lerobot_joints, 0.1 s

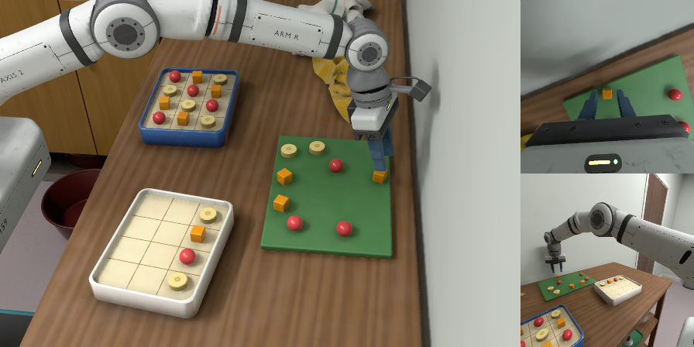R joints -12 63 44 -8 61 33, 833 139 69, 23 -8 -97, -30 -95 1, 35. Torso joints 494. Base. Camera 756 -776 840, -12 74 -67, 99 13 -3
{"j1.pos": -12.2, "j2.pos": 63.1, "j3.pos": 44.3, "j4.pos": -8.2, "j5.pos": 60.7, "j6.pos": 32.8, "grip.pos": 32, "t1.pos": 493.5, "forward.pos": 0.0, "left.pos": 0.0, "turn_left.pos": 0.0}

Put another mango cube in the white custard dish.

{"j1.pos": -12.3, "j2.pos": 64.0, "j3.pos": 45.3, "j4.pos": -8.4, "j5.pos": 58.9, "j6.pos": 33.2, "grip.pos": 32, "t1.pos": 493.5, "forward.pos": 0.1, "left.pos": 0.0, "turn_left.pos": 0.0}
